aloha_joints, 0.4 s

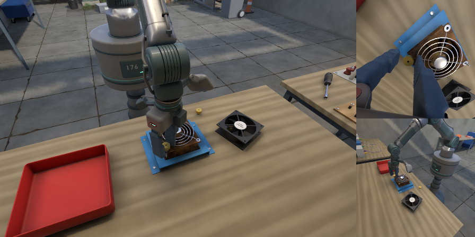R joints 3 57 75 0 49 -35, 699 -31 81, -1 0 -100, -55 84 0, 38. Torso joints 254. Camera 1027 -149 503, -67 30 -68, 40 92 1
[0.044, 0.989, 1.304, -0.004, 0.854, -0.619, 0.42, 0.254]

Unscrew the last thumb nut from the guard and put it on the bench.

[0.043, 1.018, 1.240, 0.001, 0.885, 0.339, 0.42, 0.254]
